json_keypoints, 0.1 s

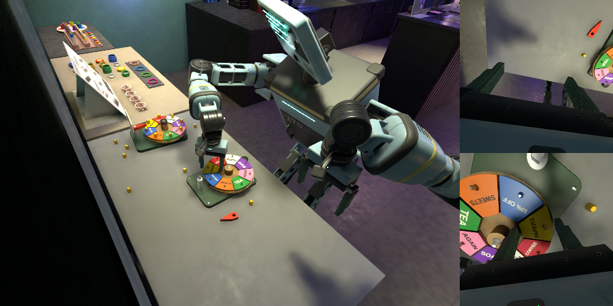R 514 -81 55, 0 0 -100, 70 -71 0, 64. L 457 329 265, 0 0 -100, 0 -100 0, 110. Base. Camera 892 523 740, -46 -60 -65, -82 58 5
{"right": {"points": [513.4, -80.9, 175.3, 484.1, -50.6, 55.3, 543.4, -110.5, 55.3]}, "left": {"points": [457.4, 328.6, 385.3, 457.4, 263.5, 265.3, 457.3, 393.5, 265.3]}, "base": [0.0, 0.0, 0.000]}

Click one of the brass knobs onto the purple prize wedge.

{"right": {"points": [508.1, -89.6, 201.3, 478.6, -59.5, 81.3, 537.9, -119.4, 81.3]}, "left": {"points": [457.2, 328.6, 385.4, 457.3, 263.6, 265.4, 457.1, 393.6, 265.4]}}
